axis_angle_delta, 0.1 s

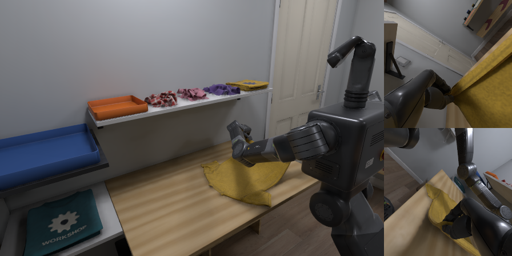R 299 -136 912, 20 26 -94, 0 96 27, 0, tips 14 36 125, 20 49 125, 4 49 126, -13 47 122, -28 49 109. L 628 -134 912, 40 -31 -86, -8 93 -37, 0, tips 15 -39 125, 20 -52 126, 4 -49 126, -12 -47 122, -28 -49 109. Base. Camera -326 826 1493, 81 -47 -35, -52 -85 -5

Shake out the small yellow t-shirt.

right position: 0.0 0.2 0.0; rotation: -0.98 0.07 0.21 0.2; thumb: 0.3 2.1 -0.8; index: 0.0 -1.2 -0.4; middle: 0.0 -0.6 -0.3; ring: 0.0 0.0 0.0
left position: 0.1 0.3 0.0; rotation: -1.00 -0.06 0.07 0.2; gripper: 0.0; thumb: 0.2 -2.0 -0.7; index: 0.0 1.2 -0.5; middle: 0.1 0.6 -0.3; little: 0.0 0.0 0.0
base: 0.1 -0.8 0.0
